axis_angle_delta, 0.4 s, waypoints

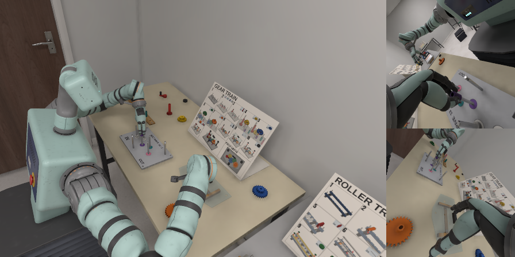R 435 -299 127, 0 0 -100, 57 82 0, 81, tips 13 -10 103, 18 89 104, 3 90 105. L 423 114 92, 1 -7 -100, 20 98 -7, 7, tips 13 -29 104, 20 -49 105, 6 -49 105. Base. Camera 58 -768 807, 49 65 -59, 82 -56 7

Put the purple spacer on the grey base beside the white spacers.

right position: 0.0 0.0 0.0; rotation: 0.43 -0.89 0.12 0.3; thumb: 0.0 0.0 0.0; index: 0.0 0.0 0.0; middle: 0.0 0.0 0.0
left position: 0.0 0.0 -4.2; gripper: 0.0; thumb: 0.1 -1.0 -0.3; index: -0.1 0.5 -0.2; middle: 0.0 0.5 -0.2
base: 0.0 0.0 0.0
